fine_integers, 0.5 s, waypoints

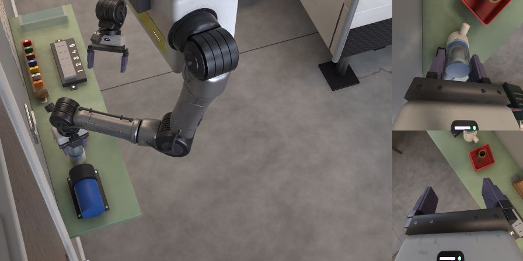R 152 -185 204, 42 55 -72, 79 -61 0, 94. L 350 -32 107, 0 0 -100, -100 -1 0, 49. Base. Camera 546 993 1803, -28 -44 -85, -87 50 2
15182,-18521,20417,-23742,-11644,-9559,9400,35016,-3184,10678,-22296,22087,5,4927,0,0,0

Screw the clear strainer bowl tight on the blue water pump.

15083,-18485,20422,-23742,-11641,-9552,9400,34830,-3333,10830,-22298,22128,-79,4091,-3,26,-6
